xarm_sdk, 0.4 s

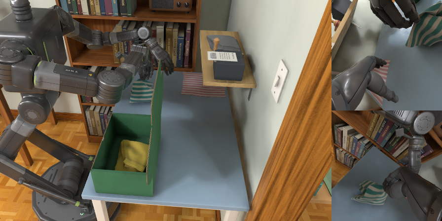R 412 203 893, 0 1 -100, 12 99 1, 0, tips 15 48 121, 21 57 126, 4 55 123, -13 52 122, -28 53 109. L 516 353 863, 23 12 -96, -59 81 -4, 96, tips 15 12 123, 21 -104 125, 4 -106 125, -13 -107 122, -28 -104 102. Base. Camera 526 -984 1623, 1 78 -62, 100 0 1
right.set_servo_cartesian([412.5, 203.3, 892.9, 179.5, -0.2, 173.2])
right.set_gripper_position(0)
right.move_thumb(15.2, 47.8, 121.5)
right.move_index(21.0, 57.4, 125.8)
right.move_middle(4.3, 54.7, 123.5)
right.move_ring(-12.8, 51.7, 121.6)
right.move_little(-27.9, 53.2, 109.3)
left.set_servo_cartesian([515.8, 353.0, 862.9, -177.7, 15.2, -143.4])
left.set_gripper_position(850)
left.move_thumb(14.7, 12.1, 123.0)
left.move_index(20.9, -103.8, 124.9)
left.move_middle(3.7, -106.5, 125.2)
left.move_ring(-12.6, -106.9, 121.8)
left.move_little(-27.7, -104.0, 102.4)
base.move(0.0, 0.0, 0.0)

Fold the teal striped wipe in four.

right.set_servo_cartesian([429.4, 192.9, 892.4, 179.7, -0.2, 160.4])
right.move_thumb(17.1, 57.5, 117.4)
right.move_index(20.3, 46.9, 121.9)
right.move_middle(4.4, 53.9, 123.2)
right.move_ring(-12.8, 52.0, 121.6)
right.move_little(-27.8, 53.6, 109.3)
left.move_thumb(14.7, 12.5, 122.5)
left.move_index(20.9, -105.8, 124.6)
left.move_middle(3.7, -106.7, 125.2)
left.move_ring(-12.5, -106.5, 121.8)
left.move_little(-27.7, -104.2, 102.3)
